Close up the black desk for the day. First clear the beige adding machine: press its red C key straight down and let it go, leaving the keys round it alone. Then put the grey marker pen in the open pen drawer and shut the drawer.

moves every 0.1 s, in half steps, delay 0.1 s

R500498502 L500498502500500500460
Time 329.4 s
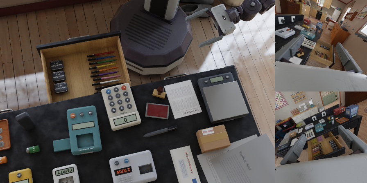C568 R439777481503516401400507498104e426794605 L571778424409509460459489590104e661813491

L496502500500500498460
L490506498502498496460
L476514492506494492460
L462524484508492488460
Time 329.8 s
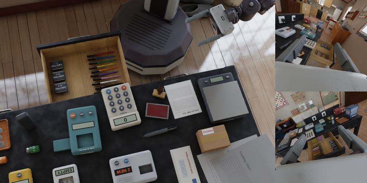C568 R439777481503516401400507498104e426794605 L569779424410511459458489590086e661813490

L444534477512488482460
L432544473514486478460
L428548473514484478460
L434548473516484478460e461448406
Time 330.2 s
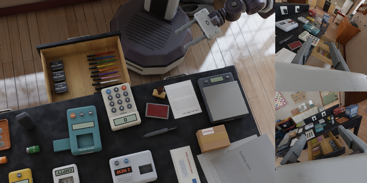C568 R439777481503516401400507498104e426794605 L556788418416527453448487585051e661804479

L438548475516486478460e433466403
L436552473516484476463e409478399
L432556473516484474500e395470399
R502500502 L430560473516484474500e391458407
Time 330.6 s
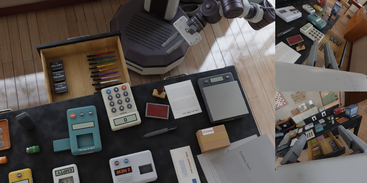C568 R439777481503516401400507498104e426794605 L542799412428546448437487576015e648796459

L432562475516484474500e391450421
L434568477518484472500e387446429
L436572477518484472500e385446441
L438574479516482472500e383450453
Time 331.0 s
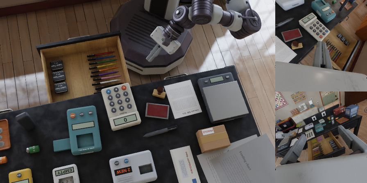C568 R439777481503516401400507498104e426794605 L527813406445565448426491567000e626786441

L444570481516484476500e388452469
L452564485514486478500e404456477
L464554488512488482500e422464485
L476536494508492488500e444476493
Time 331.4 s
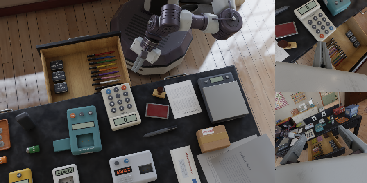C568 R439777481503516401400507498104e426794605 L516828401463578450418499558000e603776433

L488522498506496494500e466488498
L496510500
L500502502
hold
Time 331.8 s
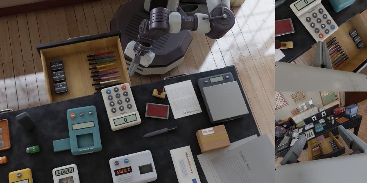C568 R439777481503516401400507498104e426794605 L513832400468582452417500555000e595772432

hold
hold
R502498502
hold
L504498502
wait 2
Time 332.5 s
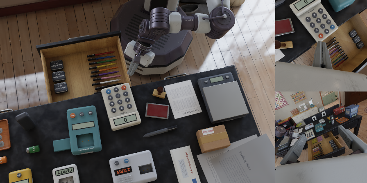C568 R439777481503516401400507498104e426794605 L513832400468582452417500556000e595772432

L502498500
L498502496
L494506490e492494500
L488516480
L482524470
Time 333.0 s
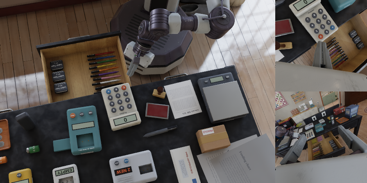C568 R439777481503516401400507498104e426794605 L512833399468582452417500555000e595772432

L478534464
L476538462
L484538474
L494536488
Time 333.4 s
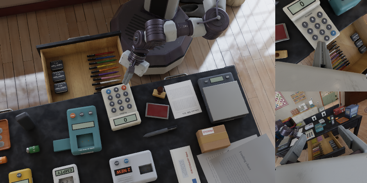C568 R439777481503516401400507498104e426794605 L507840392468582452417500555000e590775433

L500532498
L502528500
L502524502
L502518502
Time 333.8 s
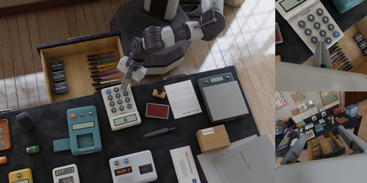C568 R439777481503516401400507498104e426794605 L506847390468582452417500556000e589779434

L502514502
hold
hold
L502506502
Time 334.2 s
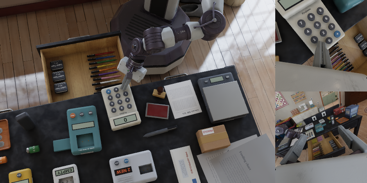C568 R439777481503516401400507498104e426794605 L506847390468581451417500555000e589780434

L502494502
L502470502
L504446500
L516428494498504500500
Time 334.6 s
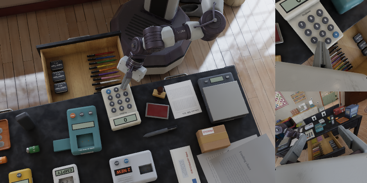C568 R439777481503516401400507498104e426794605 L506842389468582452417500556000e589777433

L528424484496508498540
L548442467494514498500
L563464457494520498500
L577482447492524496500
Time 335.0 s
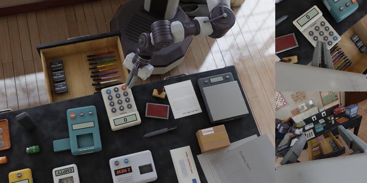C568 R439777481503516401400507498104e426794605 L513831385465580452421503562008e595771432

L581494443490526496500
L583502443490526496500
L583502443490526496500
L583502443490528496500
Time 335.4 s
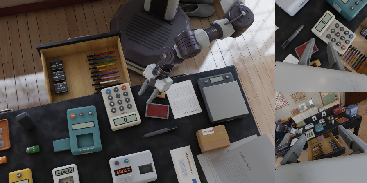C568 R439777481503516401400507498104e426794605 L530830373459579454435510575040e612770434

L585502441490528496500
L581502445490526496500
L579500447490524496500
L567500455490522498500
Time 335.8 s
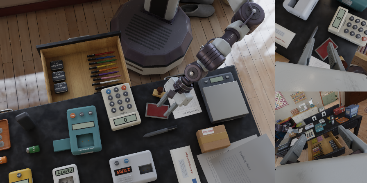C568 R439777481503516401400507498104e426794605 L548831360452577457451517586040e622770437

L556500463492518498500
L538500478496512498500
L522498488496506498500
L508498496
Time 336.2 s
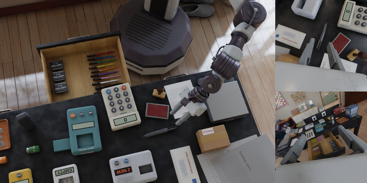C568 R439777481503516401400507498104e426794605 L558831353448576460462522590040e623768437

L504498500
L500498500500500500500
hold
L500498502
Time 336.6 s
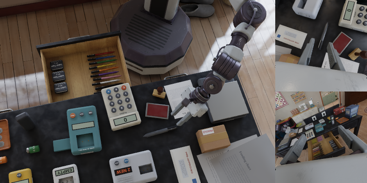C568 R439777481503516401400507498104e426794605 L559831353449576460462523590040e623768437

hold
L498504502
L494512498
L488528494
L482540492500498500500
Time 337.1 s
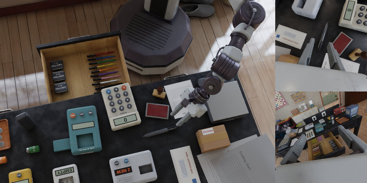C568 R439777481503516401400507498104e426794605 L558832352449576459462523590040e622769437

L476552490
L474556486500498500500
L478552488500498500500
L484540490500498500481
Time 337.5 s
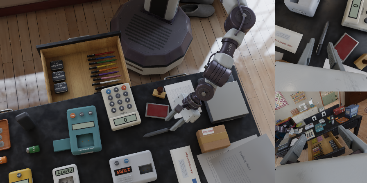C568 R439777481503516401400507498104e426794605 L553843350449576459462522590040e614774435

L490526494
L494518496
L496516496
L498516496
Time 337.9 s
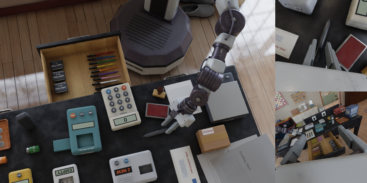C568 R439777481503516401400507498104e426794605 L550850347449576459461522589021e606779434

L500510500
hold
L502500502
L502500502500500500491
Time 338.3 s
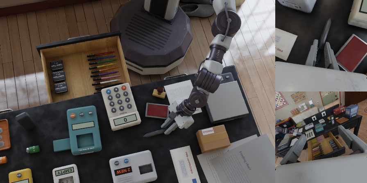C568 R439777481503516401400507498104e426794605 L550852347449576459461522589021e604779434

hold
hold
hold
hold
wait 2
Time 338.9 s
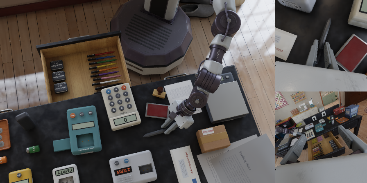C568 R439777481503516401400507498104e426794605 L550852347449576459461522589019e604779434

hold
hold
hold
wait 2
L500490502
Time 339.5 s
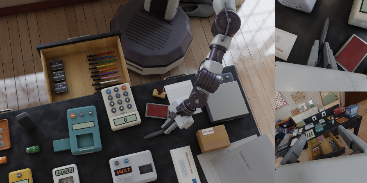C568 R439777481503516401400507498104e426794605 L550852347449576459461522589016e604779434

L500476502
L500454502
L498436506
L488418512
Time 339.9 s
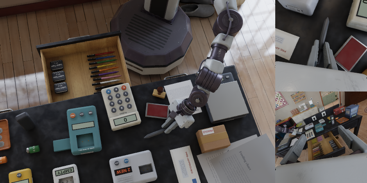C568 R439777481503516401400507498104e426794605 L550846347449576459461522589016e607775434

L472414522502498502500
L450426535504494502500
L433448545504492502500
L419472551504492502500
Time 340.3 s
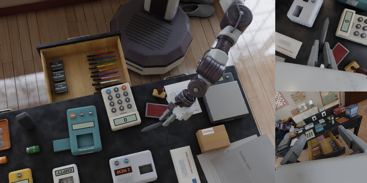C568 R439777481503516401400507498104e426794605 L544831351450576459458521589016e611768434

L411490557506492504500
L407498559506490504500
L409502559506490504500
L409500559506490504500
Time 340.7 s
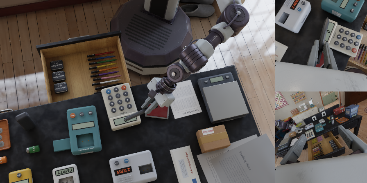C568 R439777481503516401400507498104e426794605 L525828362451576458452517586016e606769433

L409500559506490504500
L411500559504492504500
L409500561504492504500
L411500559506490504500
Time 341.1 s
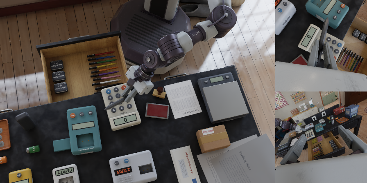C568 R439777481503516401400507498104e426794605 L503828375452577457445511583016e591771432

L409500559506490504500
L411500557504490504500
L411502559504490504500
L413508557506490504500
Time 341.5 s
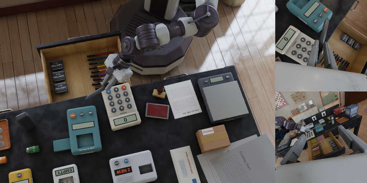C568 R439777481503516401400507498104e426794605 L483829387453577457439507579016e573772435

L415516555506490504500
L419534555504492504500
L429552549502492504500
L444574537502494504500
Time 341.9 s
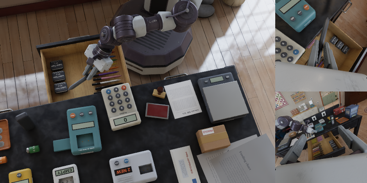C568 R439777481503516401400507498104e426794605 L466833397454578457434502575016e560774439

L462590524502496502500
L482600514
L494600508
L500588504500500502500
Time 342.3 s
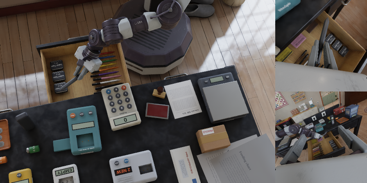C568 R439777481503516401400507498104e426794605 L456851403455578457431500573016e550784447

L504572500
L504548500
L506528500
L504512500
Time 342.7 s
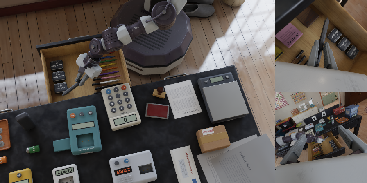C568 R439777481503516401400507498104e426794605 L456868404454578457431500573016e547793452

hold
hold
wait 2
L504496502
hold
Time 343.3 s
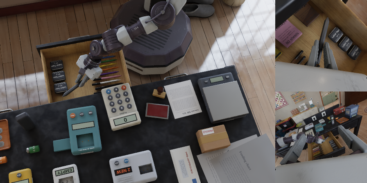C568 R439777481503516401400507498104e426794605 L456869403454578457431500573016e547793452

L504496502
hold
hold
L502506500
L504518500
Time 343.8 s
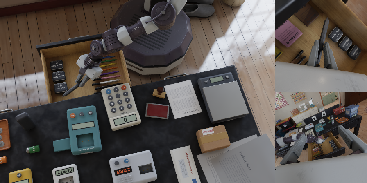C568 R439777481503516401400507498104e426794605 L456869403454578457431500573016e547793452

L504538502
L504552502
L504550500
L502540500
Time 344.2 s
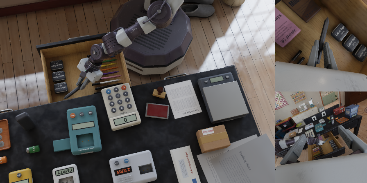C568 R439777481503516401400507498104e426794605 L456878403454578457431500573016e544797456

L502530502
L504522504
hold
L506502502
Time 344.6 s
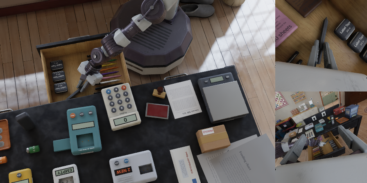C568 R439777481503516401400507498104e426794605 L456884403454578457431500573016e538800463

hold
hold
L506498502500498500510
L506496502500498500512
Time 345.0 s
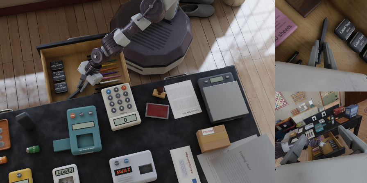C568 R439777481503516401400507498104e426794605 L456884403454578457431500572017e538800463

L506494502500500500500
hold
hold
hold
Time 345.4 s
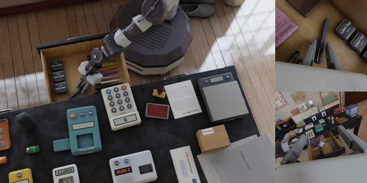C568 R439777481503516401400507498104e426794605 L456884403454578457431500572028e539800462

hold
hold
hold
L504496506
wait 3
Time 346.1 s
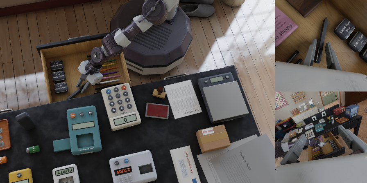C568 R439777481503516401400507498104e426794605 L456884403454578457431500572028e539800462

L504488504
L504476508
L504458510
L502442514
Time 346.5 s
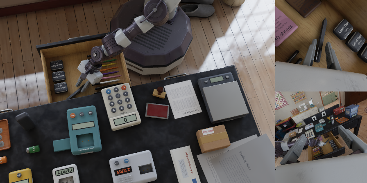C568 R439777481503516401400507498104e426794605 L456881404454578457431500572028e544799457

L502422520
L502408524
L502404532
L501410542498498500472
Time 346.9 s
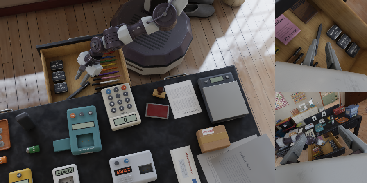C568 R439777481503516401400507498104e426794605 L456867408454577456431500572028e549793450

L499430558498496502500
L497452574496494504500
L497478590494492504500
L497496600494492506500
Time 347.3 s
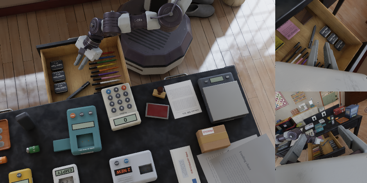C568 R439777481503516401400507498104e426794605 L456851419454576453429500571014e552789447

L497506604494492506500
L497508602494490506500
L495506604492490506500
L495506604492490506500
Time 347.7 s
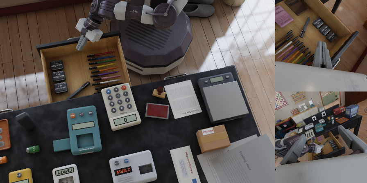C568 R439777481503516401400507498104e426794605 L455852440454571447425500566000e547796453

L497508598492492506500
L499516592494492506500e473558568
L501532572496494504500e481538550
L501550550496496502500e482510526
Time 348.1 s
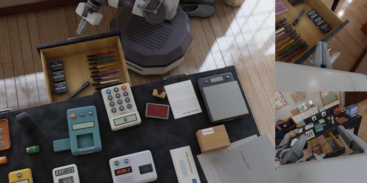C568 R439777481503516401400507498104e426794605 L453854461454566440421500561000e540808467

L502558524496498502500
L502558508
L502544500
L502526500
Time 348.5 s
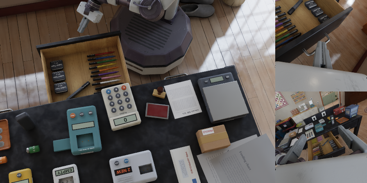C568 R439777481503516401400507498104e425794605 L453866468454564438420501559000e537808470

L504510502
hold
hold
L502498500
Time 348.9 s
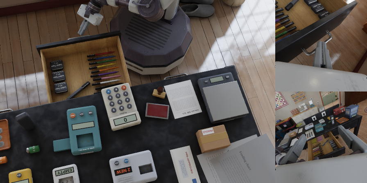C568 R439777481503516401400507498104e426794605 L453869468454564438420500560000e536807470

hold
hold
L502498500
L500500500
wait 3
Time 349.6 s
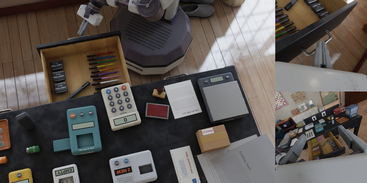C568 R439777481503516401400507498104e426794605 L453870467454564438420500560000e536807470

L506498492
L508496480500498500500
L512496468
L513496460
L517498446
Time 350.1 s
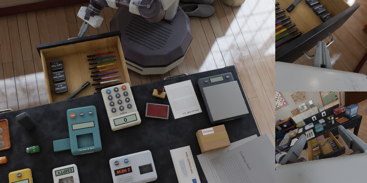C568 R439777481503516401400507498104e425794605 L454870463455564438419500559000e538805466

L519498430
L523498414
L525496406
L525496404
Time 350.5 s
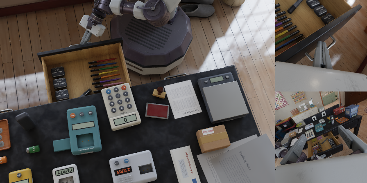C568 R439777481503516401400507498104e425794605 L457870451454564438420500560000e542800459

L527496404
L527496402
L527496402
L527496402
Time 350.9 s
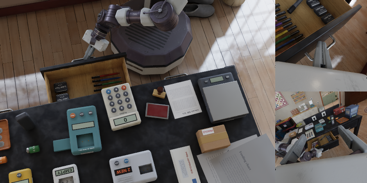C568 R439777481503516401400507498104e426794605 L463870429454564439420500560000e550791449

L527496404
L527496404
L527498402500498500500
L527498404
